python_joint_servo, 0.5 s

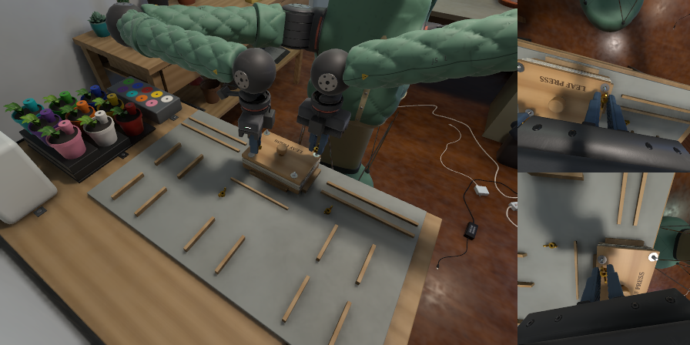R joints 102 53 -89 128 101 -93 -21, 588 -178 100, 0 0 -100, -99 -12 0, 13. L joints 126 25 -113 126 114 -67 81, 531 -30 100, 0 0 -100, 16 99 0, 13. Torso joints 455. Camera 1068 39 598, -60 -26 -75, -40 92 0
right.servo_j([1.774, 0.917, -1.560, 2.234, 1.765, -1.631, -0.368])
right.gripper.move(0.013)
left.servo_j([2.200, 0.434, -1.965, 2.205, 1.984, -1.177, 1.410])
left.gripper.move(0.013)
torso.move(0.455)

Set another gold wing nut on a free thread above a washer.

right.servo_j([1.765, 0.938, -1.563, 2.234, 1.754, -1.630, -0.389])
right.gripper.move(0.000)
left.servo_j([2.200, 0.434, -1.969, 2.226, 1.974, -1.166, 1.430])
left.gripper.move(0.000)
